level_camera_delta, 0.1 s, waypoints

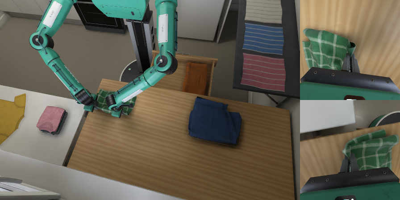R -478 1160 520, 2 100 9, 23 -9 97, 4. L -296 1160 474, 3 100 8, -24 8 -97, 3. Base. Camera 1984, -9 90 43, 100 9 0

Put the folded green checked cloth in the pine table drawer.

R501454508500500499502 L502453509500500500497 B500500500
